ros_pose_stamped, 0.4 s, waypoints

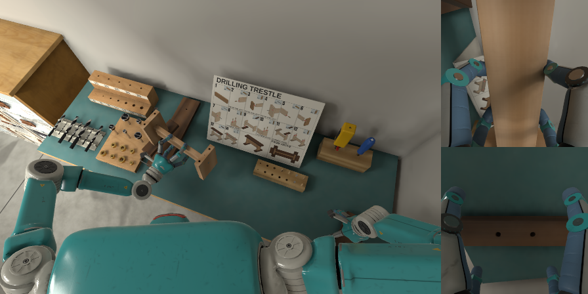R 133 -548 59, -1 -1 -100, 21 -98 0, 126, tips 0 -77 121, 76 0 121, 0 77 121, -76 0 121. L 469 31 160, 79 -61 -2, 44 54 71, 78, tips 0 48 123, 44 0 123, 0 -43 122, -49 0 122. Base. Camera 28 -166 1025, 44 4 -90, -4 -100 -7
right_pose: {position: {x: 0.1334, y: -0.5484, z: 0.0587}, orientation: {x: 0.994, y: 0.106, z: -0.005, w: 0.003}}
right_gripper: {position: 0.1261}
right_thumb: {thumb_x: 0.0000, thumb_y: -0.0770, thumb_z: 0.1207}
right_index: {index_x: 0.0762, index_y: 0.0000, index_z: 0.1211}
right_middle: {middle_x: 0.0000, middle_y: 0.0765, middle_z: 0.1211}
right_ring: {ring_x: -0.0765, ring_y: 0.0000, ring_z: 0.1210}
left_pose: {position: {x: 0.4688, y: 0.0312, z: 0.1605}, orientation: {x: 0.475, y: 0.535, z: 0.049, w: 0.697}}
left_gripper: {position: 0.0780}
left_thumb: {thumb_x: 0.0000, thumb_y: 0.0480, thumb_z: 0.1225}
left_index: {index_x: 0.0443, index_y: 0.0000, index_z: 0.1226}
left_middle: {middle_x: 0.0000, middle_y: -0.0433, middle_z: 0.1224}
left_ring: {ring_x: -0.0492, ring_y: 0.0000, ring_z: 0.1220}
base: {forward: 0.0000, left: 0.0000, turn_left: 0.000}

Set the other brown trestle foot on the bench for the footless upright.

right_pose: {position: {x: 0.1342, y: -0.5503, z: 0.0138}, orientation: {x: 0.994, y: 0.107, z: -0.003, w: 0.000}}
right_thumb: {thumb_x: 0.0000, thumb_y: -0.0773, thumb_z: 0.1207}
right_index: {index_x: 0.0765, index_y: 0.0000, index_z: 0.1210}
right_middle: {middle_x: 0.0000, middle_y: 0.0762, middle_z: 0.1207}
right_ring: {ring_x: -0.0768, ring_y: 0.0000, ring_z: 0.1208}
left_pose: {position: {x: 0.4685, y: 0.0311, z: 0.1617}, orientation: {x: 0.475, y: 0.535, z: 0.050, w: 0.697}}
left_gripper: {position: 0.0626}
left_thumb: {thumb_x: 0.0000, thumb_y: 0.0040, thumb_z: 0.1074}
left_index: {index_x: -0.0159, index_y: -0.0040, index_z: 0.0866}
left_middle: {middle_x: 0.0060, middle_y: 0.0138, middle_z: 0.0834}
left_ring: {ring_x: 0.0057, ring_y: -0.0030, ring_z: 0.0941}
base: {forward: 0.0000, left: 0.0000, turn_left: -0.001}
